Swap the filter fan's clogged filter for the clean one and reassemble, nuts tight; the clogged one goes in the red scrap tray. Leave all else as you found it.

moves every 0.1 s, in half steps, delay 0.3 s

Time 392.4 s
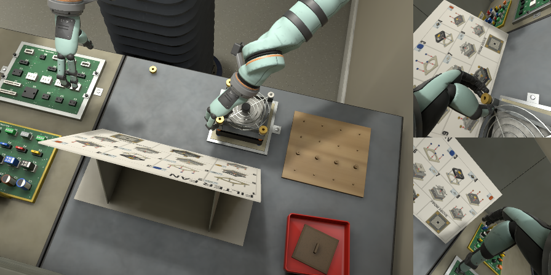C567 R433674364500600500475500403081t513490603i518589604m503590605e391582417 L506711351501600501574499568022t512478604i520443606m506443605e573634408

L500496500499384498500
L497496500499382498500
L497496500499382498500t500496500i500506499m500505500
L498496501499382496500
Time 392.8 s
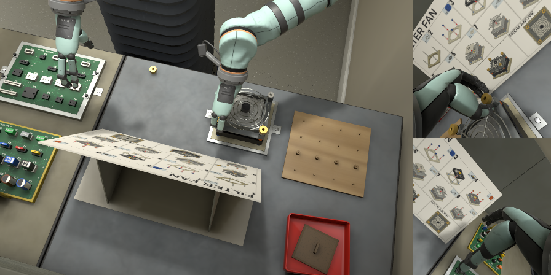C567 R434674364500600500475500403081t513490603i518589604m503590605e391581417 L507711351500600501510499600022t512478604i520443606m506443605e572649413

L500496503499404496500i500506500m500505500
L498496504500454497500t501502500i500504500m500505500
L498498504500488497500t501500500i499501500m500501500
Lt501495499i499501499m499503499
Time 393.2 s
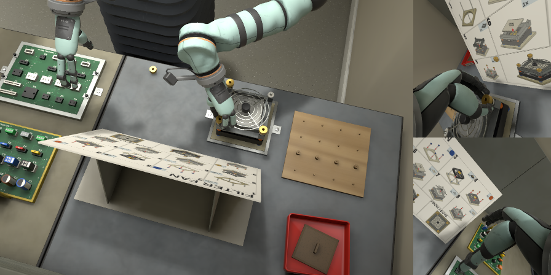C567 R433674364500600500475500403081t513490603i518589604m503590605e391581417 L506710350499600500430499571016t512476604i520448605m506447605e555668409

Lt501489497i499504498m499505497
L498498504502522499500t501488497i499505498
L500498506502568499500t501491498i499504499
L501496504500604500500i499504499
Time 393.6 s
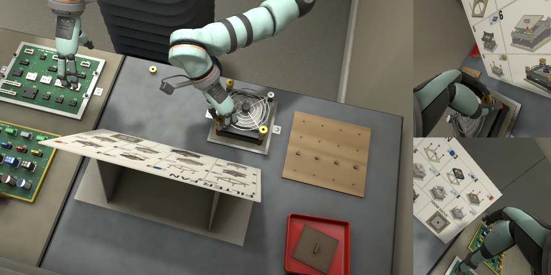C567 R434674364500600500475500403081t513490603i518589604m503590605e391581417 L507710350500600500422500562015t512476604i520449605m505448606e548672409

L501496504501618502500t500491497i499505498
L501496504501620502500t499489497i499506498m500505498
L498498504500620500500i499507498e560414512
L498498504500614500500m500506498
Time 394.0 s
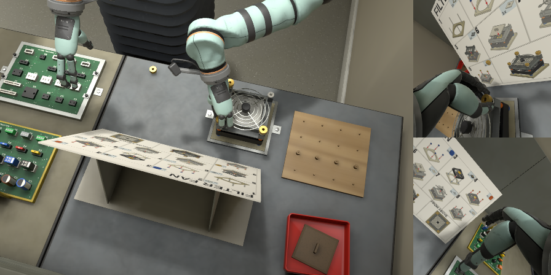C567 R433674364500600500475500403081t513490603i518589604m503590605e391581417 L506711350501600500467500594013t514474604i520449605m505449605e560664410

L498496504501600502500
L500496503501588502500e503434476
L503496503500582503500
L503496500498580501500
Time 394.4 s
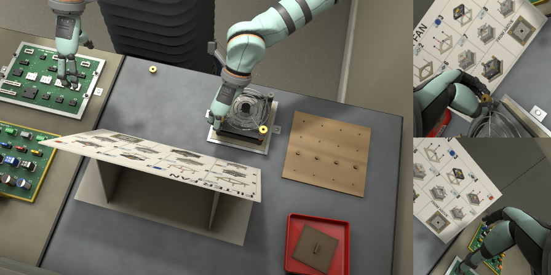C567 R434674364500600500475500403081t513490603i518589604m503590605e391582417 L506711351502600500550499586013t513473604i520449605m505448605e574645413

L501496502500580500500e481524484
L500498503500592500500
L500498503501608502500
L498496501501616502500
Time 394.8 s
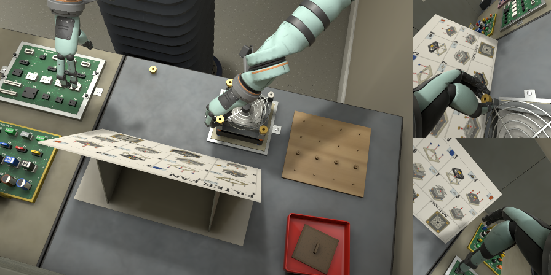C567 R433674364500600500475500403081t513490603i518589604m503590605e391581417 L507711350501600499591499541013t513474604i521449605m505448605e573636408

L497496503500618500500
L497498503499618498500
L497498503499618498500
L497496503499618498500
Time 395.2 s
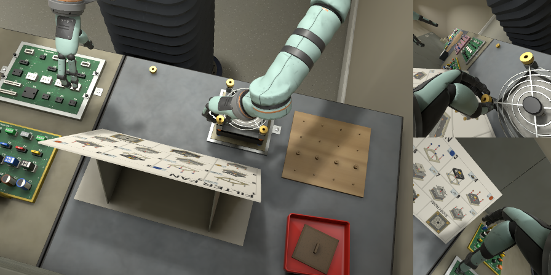C567 R434674364500600500475500403081t513490603i518589604m503590605e391582417 L507711351499600500587501451013t513474604i520450605m505448605e559646398

L497496503500618497500
L497498503499618496500
L497496503497618497500t499489497i499505498m500504498
L497496503499618498500t499495499i499502499m500502499e471496490
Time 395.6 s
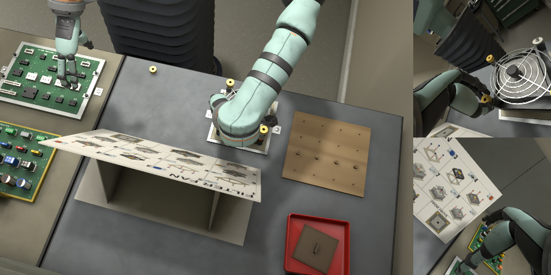C567 R434674364500600500475500403081t513490603i518589604m503590605e391581417 L507711350498600500527501404013t513475604i520450605m505449605e545646389

L498498504499614498500t500501500i499500500m500499500
L498496504499546498500t500501500i500499500
L498498504499452498500t500502500i500498500m500498500
L497498503499398498500t499502500i500498500m500498500
